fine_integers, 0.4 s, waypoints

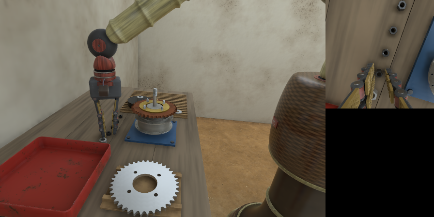R 780 257 25, -1 0 -100, -86 -52 1, 22. Camera 465 744 356, 23 -89 -40, -96 -28 6
78046,25659,2451,27307,-15417,-56,2196

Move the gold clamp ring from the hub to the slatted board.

77957,25659,12200,27419,-15321,-68,2197
